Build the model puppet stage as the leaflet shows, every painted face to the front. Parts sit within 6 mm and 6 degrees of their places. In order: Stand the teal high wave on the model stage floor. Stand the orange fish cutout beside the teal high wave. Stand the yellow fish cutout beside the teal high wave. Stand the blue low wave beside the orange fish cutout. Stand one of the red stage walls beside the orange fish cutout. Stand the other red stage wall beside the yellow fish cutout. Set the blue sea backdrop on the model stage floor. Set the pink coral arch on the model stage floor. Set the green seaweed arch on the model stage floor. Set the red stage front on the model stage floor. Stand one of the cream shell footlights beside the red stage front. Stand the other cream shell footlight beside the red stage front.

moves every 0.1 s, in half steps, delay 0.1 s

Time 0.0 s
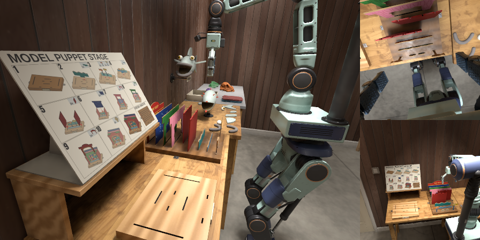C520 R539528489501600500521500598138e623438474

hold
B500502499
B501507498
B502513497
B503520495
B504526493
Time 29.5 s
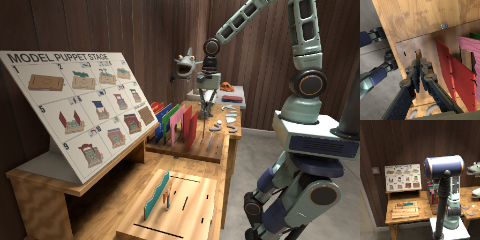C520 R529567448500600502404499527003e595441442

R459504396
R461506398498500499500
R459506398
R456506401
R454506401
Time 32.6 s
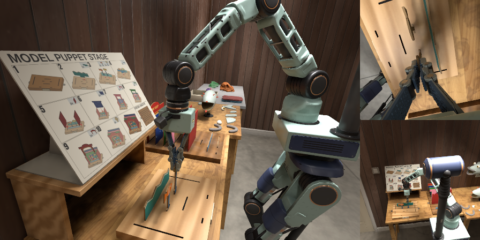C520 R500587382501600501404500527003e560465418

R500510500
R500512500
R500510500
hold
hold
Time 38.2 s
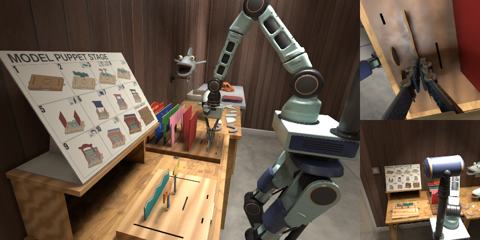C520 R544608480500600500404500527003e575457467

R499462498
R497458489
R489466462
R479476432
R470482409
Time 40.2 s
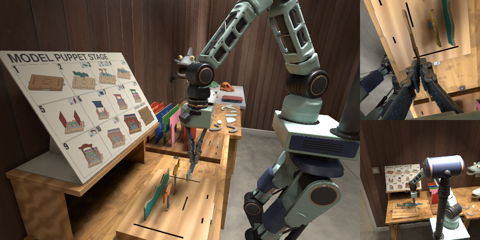C520 R515588393501600501404500527003e570456420

R467532413
R473548431
R482548458
R490536483
R497518497
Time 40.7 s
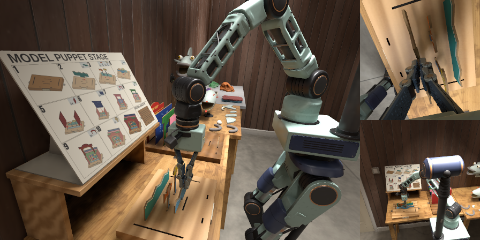C520 R507597372501600501404501527003e561468408

hold
hold
hold
R500500500
R502504499
R507508498
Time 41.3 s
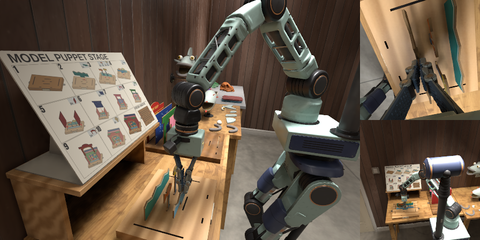C520 R506599372500600501404500527003e560469407

R509510498
R509508498
R506508500
R502510501
R500510500
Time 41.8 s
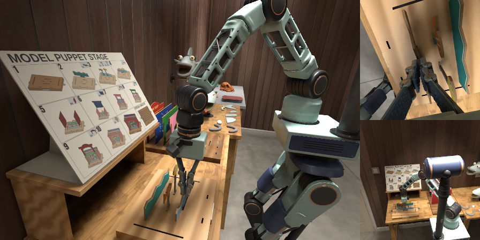C520 R508601371500600501404500527003e560470406

R500510500
R500510500
R500510500
R500510500
R500510500
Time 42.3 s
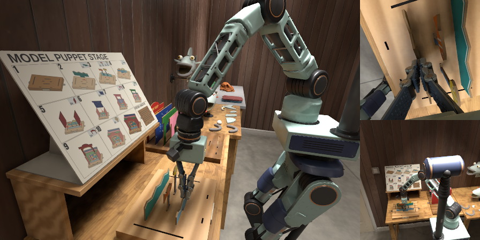C520 R508604371500600501404500527003e559472406

R500512500
R500512500
R500512500
R500508500
hold
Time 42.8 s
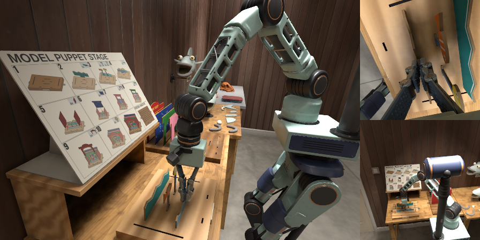C520 R508607371500600501404500527003e558473405

hold
R500500500500500500514
hold
hold
hold
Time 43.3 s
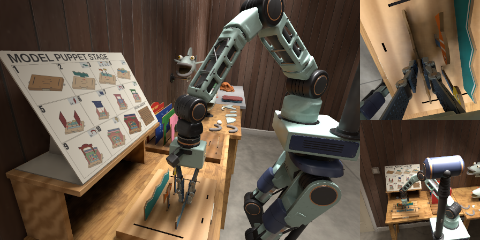C520 R508607371500600501404500527020e558473405

hold
R500490500
R500478500
R501458502e519476505
R502440507e526464511
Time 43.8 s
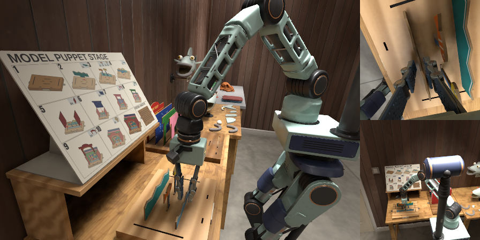C520 R508604371500600501404500527020e558472406

R508426523e535452526
R516422548
R522428572
R521436584
R517444590
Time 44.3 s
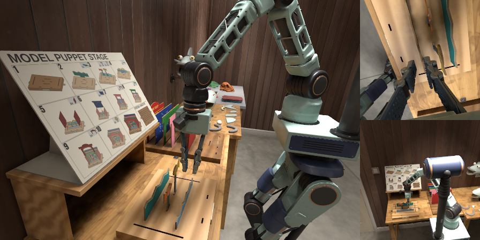C520 R512585383500600500404499527020e569458414

R513446592
R508450593
R504452594502500501500
R501454596
R501456598
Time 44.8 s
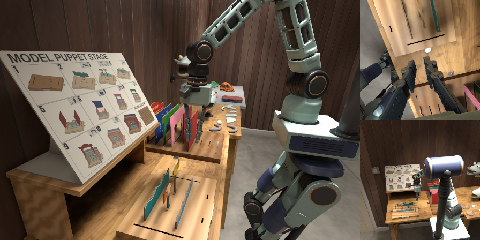C520 R515571408499600500404499527020e580448428

R502460600
R502464600500500500500
R506466601
R506470603502500501500
R507474605
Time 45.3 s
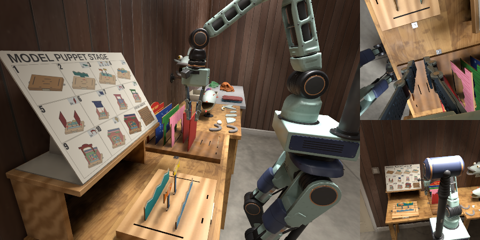C520 R516560435499600500404499527020e590443437

R509478604
R513486607
R513494607502500501500
R512508601
R513526590
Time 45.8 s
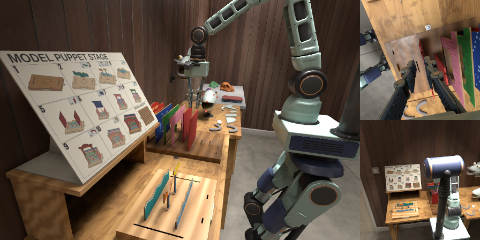C520 R519557463498600500404498527020e593442444

R510536565
R504536532
R502524509
hold
R500500500
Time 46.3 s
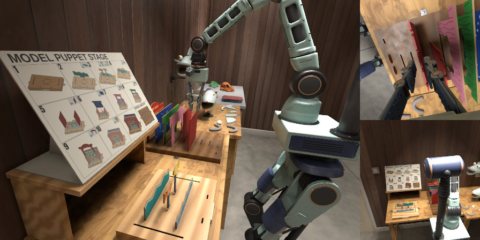C520 R521564475499600500404498527020e589444449

hold
hold
R500508500
R501520502499500502500
R501534502
R499546502e472512503
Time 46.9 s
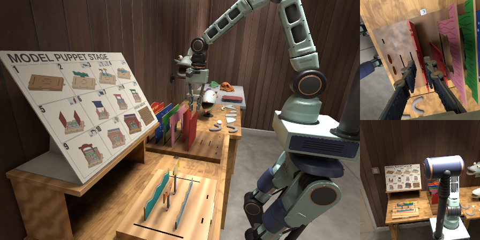C520 R521566475498600501404498527020e589444450

R498546499
R500534500
R502516501
R500506500
hold
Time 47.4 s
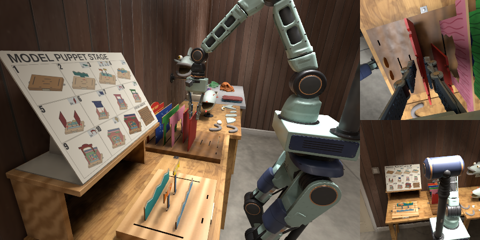C520 R521575475498600500404498527020e583447451

hold
R500498500500500500480
hold
hold
hold
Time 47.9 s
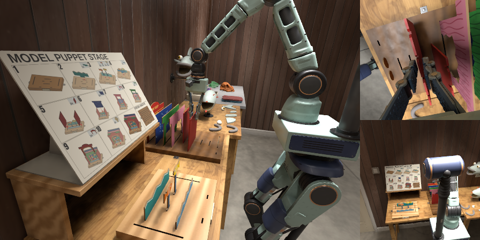C520 R521575475498600500404498527009e583447451

hold
hold
hold
hold
R500488500
R500474500
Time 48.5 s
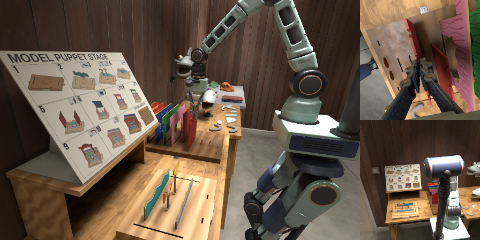C520 R521576475498600500404498527003e583447451

R501458496
R497450487
R490446460500504500500
R483448431500510500500
R480448412500518500500
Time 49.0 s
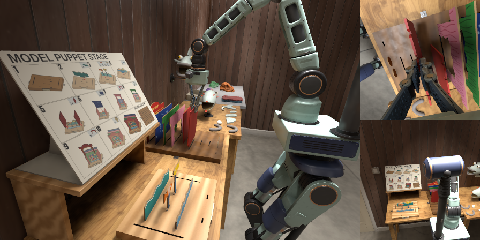C520 R520565472498600500404498529003e589444447

R478448403499524498500
R477450401498528499500
R475454400498532499500
R475456398498536499500
R476460396498536499500
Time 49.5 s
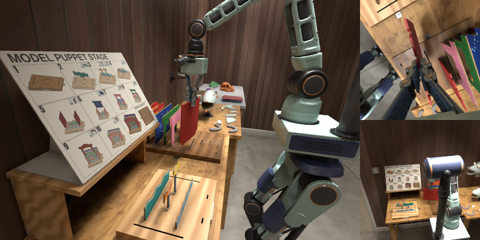C520 R514551446498600501413498550003e593442439

R476466396498536499500
R475470398498538499500
R475476398498540499500
R475480398498540501500
R477484401499538502500
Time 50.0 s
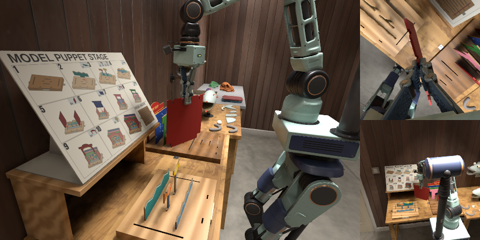C520 R507542419499600502436498577003e589443432

R477488401500538500500
R475494398498540499500
R474496398498540501500
R475498398498538501500
R474500396498538499500
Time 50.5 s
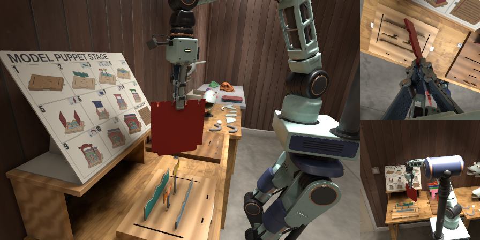C520 R500539391500600502468498595003e580449421

R473502391500538500500
R473506391499538502500
R475516392499536502500
R475530398498534501500
R478556411498532501500
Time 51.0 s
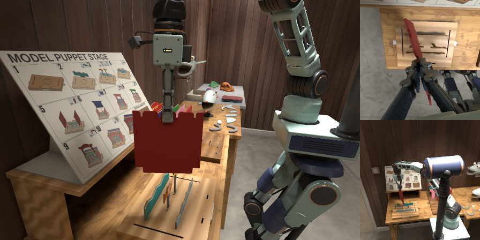C520 R492541360501600503505497600003e566466401

R481578431499530502500
R487592455499524502500
R492592475498516501500
R498568491498508501500
R500542500
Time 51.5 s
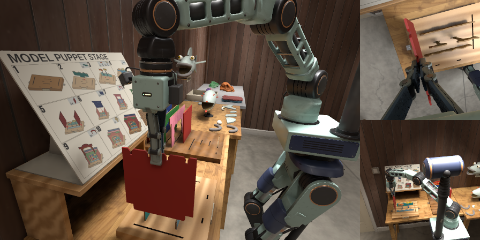C520 R489563346501600503527497596003e561479393

R499518502
hold
hold
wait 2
R500500500
R499504498
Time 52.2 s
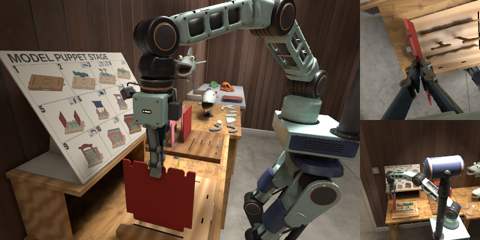C520 R489567346500600502527498596003e560479393

R499508496
R500510494
R498510493
R499508498
R500508500
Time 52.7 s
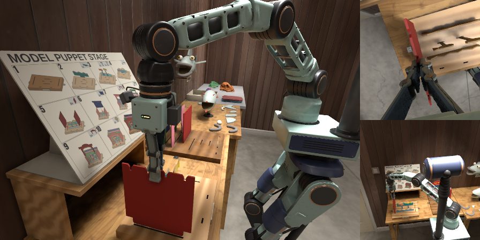C520 R488570345500600503527498596003e560481392

R500508500
R498508499
R500510500
R500510500
R500512500
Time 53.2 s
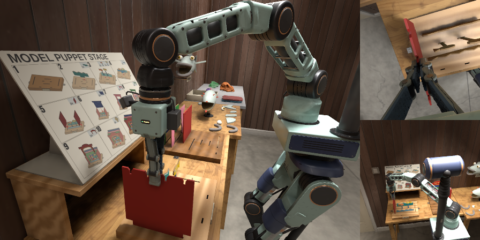C520 R488572345500600502527498596003e559482391

R500514500
R499518502
R498500501
hold
hold
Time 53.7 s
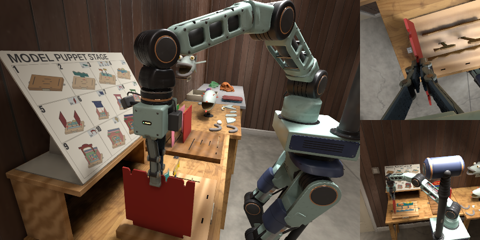C520 R488572345500600502527498596003e560481391

hold
hold
hold
R501500502
R502496501
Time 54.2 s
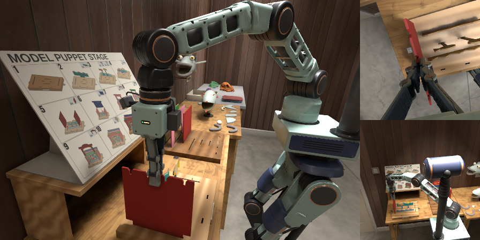C520 R488572345500600502527498596003e559481391

R502496501
hold
R500502500
R500506500
R500510500
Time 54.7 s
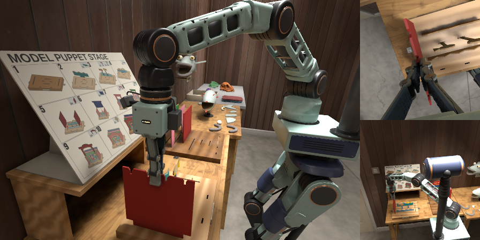C520 R489572345500600502527498596003e559481391

R500510500
R500512500
R500512500
R500512500
hold
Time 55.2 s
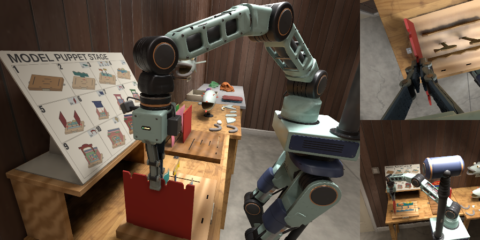C520 R489575345500600502527498596003e559482391

R502504501
hold
hold
R500500500
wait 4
R500500500500500500514
hold
hold
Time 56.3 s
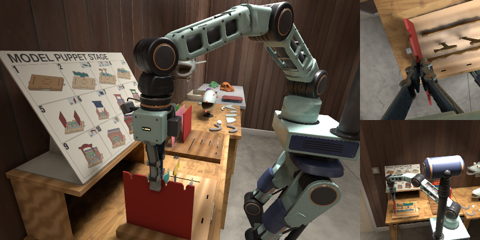C520 R489575345500600502527498596003e559482391

hold
hold
hold
hold
hold
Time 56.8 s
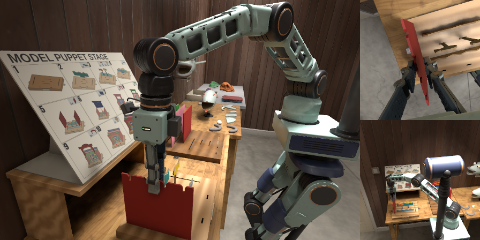C520 R489575345500600502527498596020e559482391

R500494500
R501482498
R502468501
R502460507
R505462528501498498500
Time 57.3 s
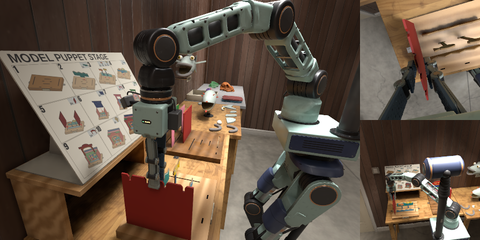C520 R489570345500600502527498596020e560481391

R509470560501494498500
R512478588500488500500
R516478604500482500500
R518480610501474498500
R518480612501470498500
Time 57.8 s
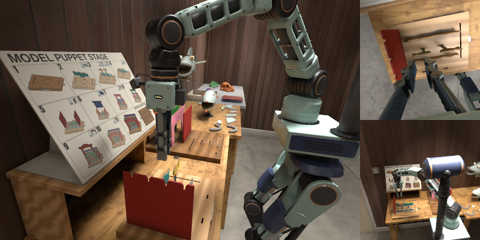C520 R492563365500600502516498599020e564467402

R518480612501468498500
R518480612501466498500
R516482612501464498500
R516482612501462498500
R518482610501462498500
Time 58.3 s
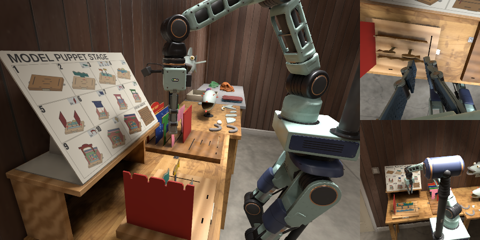C520 R497557398501600501481499598020e574452423

R518482610501462498500
R517484608501460498500
R515486607502460499500
R517486608502460499500
R517488608501460498500
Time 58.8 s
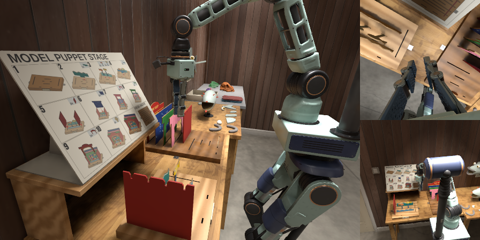C520 R502554425501600501450500587020e580448433

R517490606500460500500
R519492608500460500500
R518492612501462498500
R519498615501462498500
R519502613501462498500
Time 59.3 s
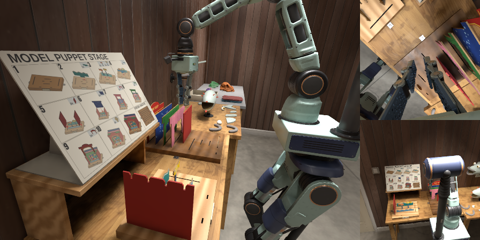C520 R506551455501600500422501563020e585445444

R520504611500464500500
R518510612500468500500
R517516614502470501500
R517526608502472501500
R516540595500478500500
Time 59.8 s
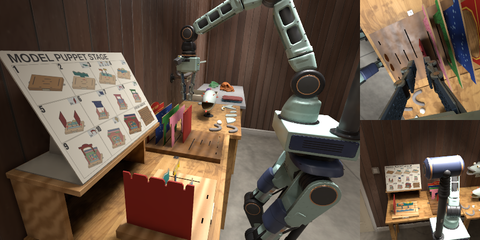C520 R512554485502600500407502536020e585447455

R511548573500486500500
R505546543
R502532515502498501500
R501514502
hold
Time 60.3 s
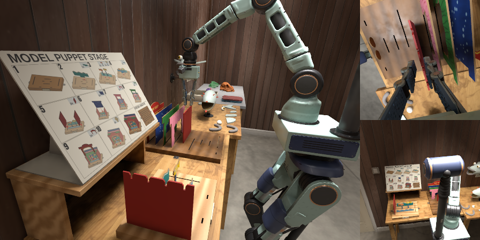C520 R514564498502600499404502527020e581451464

hold
hold
R498512499501500498500
R498526499
R498540499
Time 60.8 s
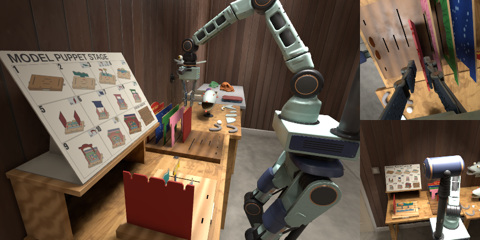C520 R514567498502600500404502527020e580452464

R500548500
R500542500
R500526500
R502512499
hold
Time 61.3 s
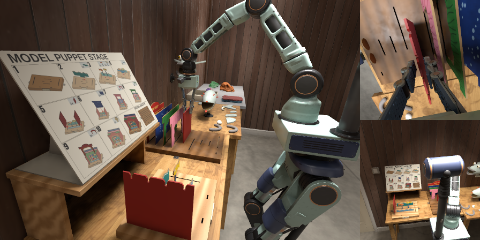C520 R514575498503600500404503527020e577455466

hold
R499498502500500500480
hold
hold
hold
hold
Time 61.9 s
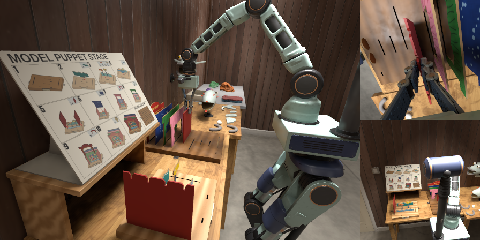C520 R514575498503600500404503527004e577455466

hold
hold
hold
R500488500
R498474499
R499452498
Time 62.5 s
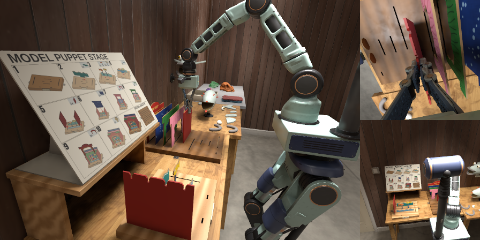C520 R514575498503600500404503527003e577455466

R498436493500502500500
R497420474500510500500
R494414453500522500500
R495420434500530500500
R495436426500534500500
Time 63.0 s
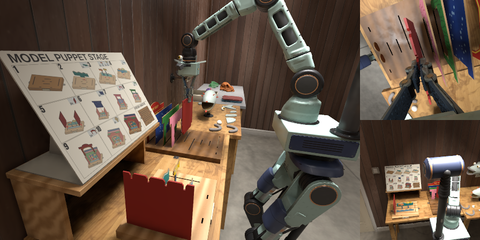C520 R513555491502600500408502538003e585447457

R493450424501536498500
R494460422499538498500
R493470424498538499500
R495476426498536501500
R495482426500536500500
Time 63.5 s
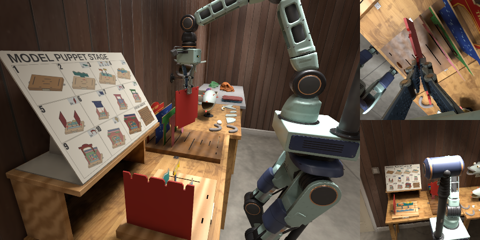C520 R511543471502600500426502567003e590444448

R493486426500536500500
R493492426498536499500
R494496428498538499500
R494500428500538500500
R494504428499536502500
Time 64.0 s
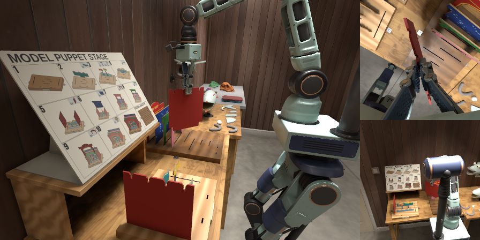C520 R509540453502600499450502586003e591443443

R495508426498536501500
R495512426498538499500
R493516426498538499500
R493520426500536500500
R493528424500536500500
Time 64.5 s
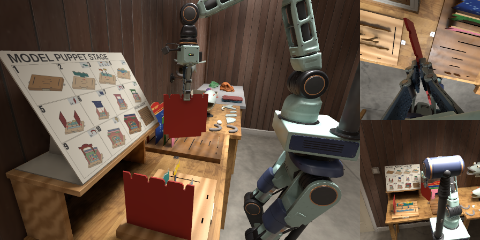C520 R508543433502600499482501598003e589443437

R494536422498536499500
R494546422498538501500
R495556424498536501500
R495566434500532500500
R494570451500524500500e468520466
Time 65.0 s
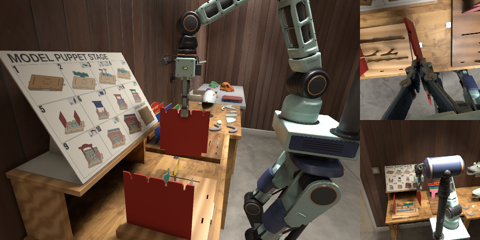C520 R506554412501600499516501599003e583446431

R498556470498514501500
R501536488
R501516498
hold
hold
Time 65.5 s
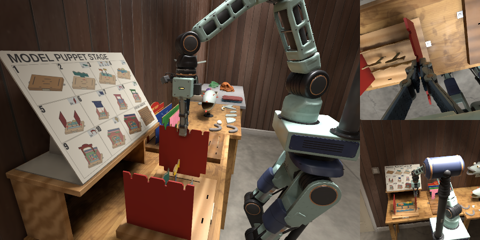C520 R505567405500600498528502596003e577450426

hold
hold
R501504498
R502508494
R502508492
R500508492
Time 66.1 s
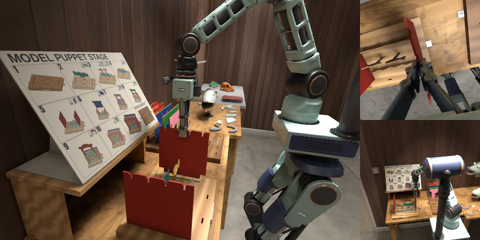C520 R506568404500600498528502596003e577450426

R500508494
R499508496
R501508498
R500510500
R500510500
